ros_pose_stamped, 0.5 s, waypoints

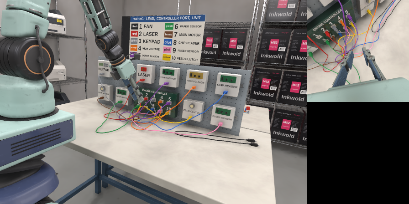R 478 -57 167, 51 -20 -84, -37 -93 0, 35. Base. Camera -257 -544 369, 85 46 -24, 49 -87 7
pose: {position: {x: 0.4784, y: -0.0571, z: 0.1669}, orientation: {x: 0.942, y: -0.180, z: 0.278, w: 0.052}}
gripper: {position: 0.0351}
base: {forward: 0.0000, left: 0.0000, turn_left: 0.000}

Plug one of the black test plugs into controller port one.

pose: {position: {x: 0.5090, y: -0.2447, z: 0.1971}, orientation: {x: 0.899, y: -0.266, z: 0.333, w: 0.101}}
base: {forward: -0.0001, left: 0.0000, turn_left: 0.000}
